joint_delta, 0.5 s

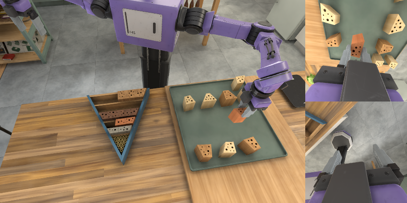R joints 162 77 51 105 2 -159 97, 388 -413 352, 0 0 -100, 0 -100 0, 94. L joints 146 90 47 97 -43 -129 -15, 426 530 197, 0 1 -100, -92 -38 -1, 31. Torso joints 838. Base. Camera 875 287 787, -53 -17 -83, -30 95 0

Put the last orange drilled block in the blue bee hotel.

R500501500500500500500500 L450331482575530674600469
